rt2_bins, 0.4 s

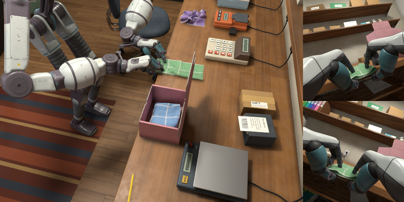R 577 -21 749, 63 38 -68, 69 14 71, 17, tips 21 32 153, 23 84 155, 9 54 93. L 561 53 748, 72 -29 -63, -68 -13 -72, 15, tips 21 -33 153, 23 -83 156, 9 -54 93. Base. Camera 1004 -1024 1743, -28 60 -75, 91 42 0

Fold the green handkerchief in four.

0 127 128 135 128 128 128 240 128 132 128 129 123 128 128 128 128 127 128 135 128 128 128 251 128 123 128 129 134 128 128 128 128 128 128 128
